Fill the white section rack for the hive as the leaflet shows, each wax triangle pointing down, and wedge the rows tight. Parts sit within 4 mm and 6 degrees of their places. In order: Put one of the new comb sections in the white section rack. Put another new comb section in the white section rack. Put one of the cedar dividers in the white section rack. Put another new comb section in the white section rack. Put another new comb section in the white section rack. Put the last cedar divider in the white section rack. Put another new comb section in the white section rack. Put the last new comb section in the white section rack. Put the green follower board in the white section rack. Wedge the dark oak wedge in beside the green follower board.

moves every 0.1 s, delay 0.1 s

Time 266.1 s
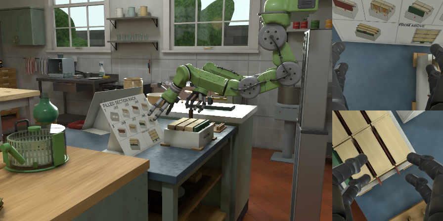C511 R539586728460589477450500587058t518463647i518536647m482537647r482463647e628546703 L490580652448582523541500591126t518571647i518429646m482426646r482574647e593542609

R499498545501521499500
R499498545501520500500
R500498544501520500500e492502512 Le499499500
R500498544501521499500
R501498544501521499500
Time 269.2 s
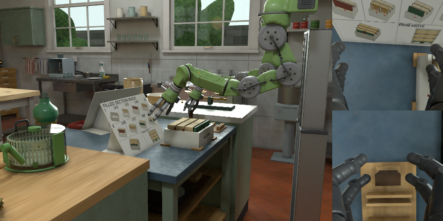C511 R538601793462591518544500590058t518463647i518536647m482537647r482463647e615545725 L490580652448582523541500591126t518571647i518429646m482426646r482574647e593542609

hold
Rt500506500i500494500m500494500r500506500
Rt500511500i500489500m500489500r500511500
Rt500512500i500488500m500488500r500512500
Ri500492500
Rt500505499i500493499m500493499r500507498
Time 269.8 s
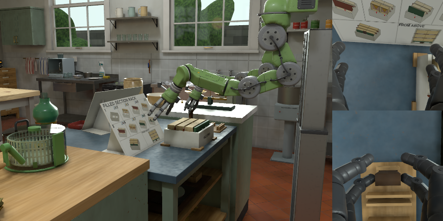C511 R538601793462591518544500590034t518475647i518525647m482527647r482473647e615545725 L490580652448582523541500591126t518571647i518429646m482426646r482574647e593542609

Rt500507498i500489497m500487496r500513496
Rt500511496i500483494m500480493r500520493
Rt500510496m500480493r500520493
Rt500505498
Ri500498499
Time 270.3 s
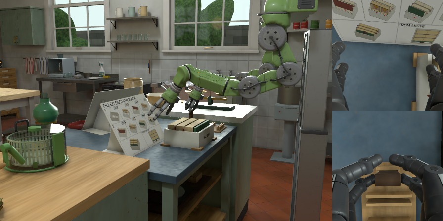C511 R538601793462591518544500590005t518487642i518508641m482525646r482475646e615545725 L490580652448582523541500591126t518571647i518429646m482426646r482574647e593542609

hold
hold
R501487499
R501475499
R500460499
R500453496
